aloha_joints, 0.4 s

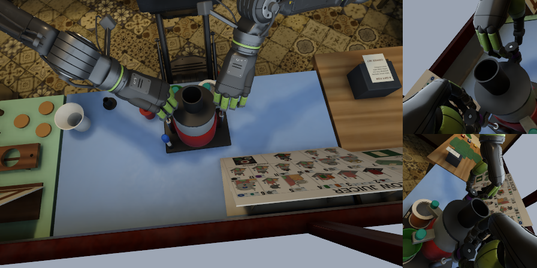R joints 119 40 -111 97 128 -52 -29, 477 -85 1016, 0 0 -100, 26 96 0, 22, tips 15 28 124, 21 65 125, 4 65 125, -12 61 121, -28 62 109. L joints 99 41 -82 113 76 -74 46, 477 83 1015, 0 0 -100, -88 47 0, 20, tips 15 -30 124, 22 -64 125, 4 -65 126, -12 -58 121, -27 -60 109. Torso joints 352. Base. Camera 722 1 1513, -29 2 -96, 13 99 -2
[1.736, 0.720, -1.429, 1.968, 1.325, -1.294, 0.806, 0.21, 0.015, -0.030, 0.124, 0.022, -0.064, 0.125, 0.004, -0.065, 0.126, -0.012, -0.058, 0.121, -0.027, -0.060, 0.109, 2.070, 0.703, -1.938, 1.696, 2.237, -0.909, -0.507, 0.23, 0.015, 0.028, 0.124, 0.021, 0.065, 0.125, 0.004, 0.065, 0.125, -0.012, 0.061, 0.121, -0.028, 0.062, 0.109, 0.352, 0.000, 0.000, 0.000]

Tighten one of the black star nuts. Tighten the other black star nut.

[1.724, 0.740, -1.423, 1.933, 1.411, -1.226, 0.603, 0.02, 0.021, -0.069, 0.104, 0.020, -0.040, 0.116, 0.004, -0.047, 0.120, -0.012, -0.057, 0.121, -0.027, -0.059, 0.109, 2.124, 0.707, -1.998, 1.753, 2.166, -0.831, -0.325, 0.06, 0.019, 0.062, 0.110, 0.020, 0.045, 0.118, 0.004, 0.055, 0.121, -0.012, 0.060, 0.121, -0.028, 0.062, 0.109, 0.353, 0.000, 0.000, 0.000]
